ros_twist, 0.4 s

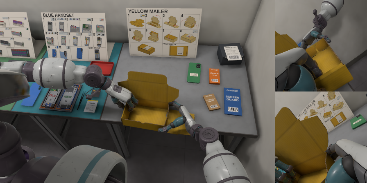R 564 -224 39, -7 94 -33, 100 7 0, 119, tips 20 -21 147, 29 138 148, 6 133 153. L 565 -32 41, 1 -11 -99, -6 99 -11, 11, tips 22 -44 151, 29 -74 153, 6 -76 152. Base. Camera 22 -358 986, 55 25 -79, 29 -95 -10

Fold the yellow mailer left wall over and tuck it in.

right_twist: {linear: {x: 0.000, y: 0.000, z: 0.000}, angular: {x: 0.00, y: 0.00, z: 0.00}}
right_gripper: {position: 0.118}
right_thumb: {thumb_x: -0.001, thumb_y: 0.003, thumb_z: 0.002}
right_index: {index_x: 0.000, index_y: -0.006, index_z: 0.004}
right_middle: {middle_x: 0.000, middle_y: -0.003, middle_z: 0.002}
left_twist: {linear: {x: -0.003, y: 0.001, z: -0.011}, angular: {x: 0.11, y: 0.00, z: -0.02}}
left_gripper: {position: 0.000}
left_thumb: {thumb_x: 0.007, thumb_y: -0.051, thumb_z: -0.022}
left_index: {index_x: 0.000, index_y: 0.032, index_z: -0.014}
left_middle: {middle_x: 0.000, middle_y: 0.017, middle_z: -0.008}
cmd_vel: {linear: {x: 0.000, y: 0.000}, angular: {z: 0.000}}
